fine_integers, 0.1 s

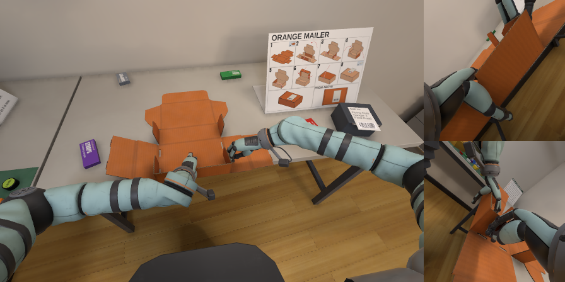R 432 -141 38, 5 30 -95, 21 93 30, 0, tips 13 45 101, 21 41 102, 3 38 101. L 414 0 7, 17 -2 -99, -97 17 -17, 72, tips 13 2 105, 18 -81 105, 4 -85 105. Base. Head -8 49. Camera 107 -13 587, 59 -10 -80, -15 -99 1
43238,-14122,3810,3336,30666,4733,0,1289,4490,10106,2148,4087,10223,346,3755,10130,41441,-20,658,-19396,23187,-1923,7182,1263,155,10460,1798,-8062,10519,404,-8512,10516,0,0,0,-1479,8472

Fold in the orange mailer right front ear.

43628,-11275,3916,2649,31797,2981,0,786,3556,10386,2322,4293,10360,284,4172,10355,41388,10,-403,-19586,23502,-1476,6919,1234,150,10462,1713,-8063,10519,504,-7812,10716,3,8,1,-1476,8471
